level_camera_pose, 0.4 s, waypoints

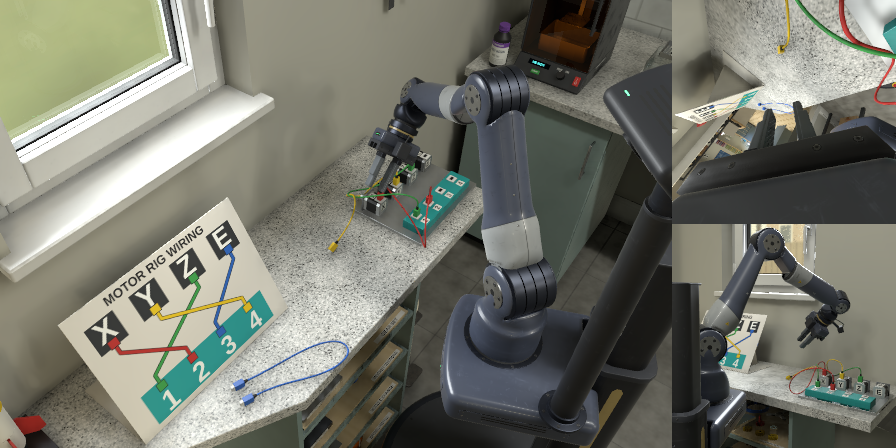R 97 990 1123, -42 73 -53, 80 58 17, 28. Base. Camera 1180, 0 71 71, 100 0 0
R524748531458573447580558517028 B500500500

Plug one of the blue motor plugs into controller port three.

R500751504453572449548569554028
